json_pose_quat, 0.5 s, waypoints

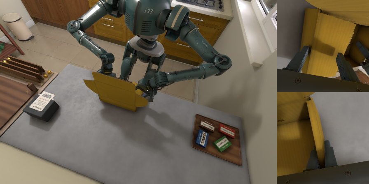R 462 -17 38, 39 8 -92, 25 -97 2, 9. L 406 201 95, 13 -48 -87, 21 -84 49, 62. Base. Camera 804 386 762, -51 -24 -83, -52 85 8
{"right": {"position": [0.462, -0.017, 0.038], "rotation": [0.016, -0.971, -0.123, -0.203], "gripper": 0.009}, "left": {"position": [0.406, 0.201, 0.095], "rotation": [0.252, 0.960, 0.121, 0.034], "gripper": 0.062}, "base": [0.000, 0.000, 0.000]}

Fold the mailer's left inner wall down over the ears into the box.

{"right": {"position": [0.462, -0.017, 0.037], "rotation": [0.007, -0.970, -0.124, -0.207], "gripper": 0.007}, "left": {"position": [0.407, 0.195, 0.073], "rotation": [0.074, 0.990, 0.123, 0.009], "gripper": 0.050}}
